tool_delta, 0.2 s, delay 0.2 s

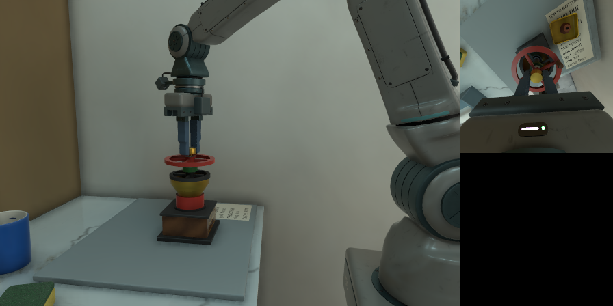R -88 107 682, 0 100 0, 53 0 85, 27. Camera 316, 0 17 99, 100 -1 0

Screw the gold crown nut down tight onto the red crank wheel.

R501501499500500505473
